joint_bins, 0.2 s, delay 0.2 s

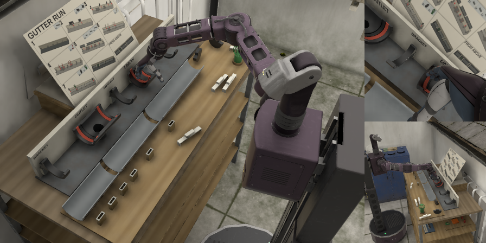R joints 105 59 -120 79 90 -55 34, 551 -359 109, -25 9 -96, 95 -18 -26, 81, tips 12 -15 101, 18 94 101, 3 96 102, -10 97 98, -23 95 81. Torso joints 676. Base. Camera 127 654 1116, 18 -63 -75, -96 -29 2

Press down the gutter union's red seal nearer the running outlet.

126 128 128 128 127 130 128 255 128 120 126 128 133 126 128 131 127 128 128 128 128 128 128 128 128 128 128
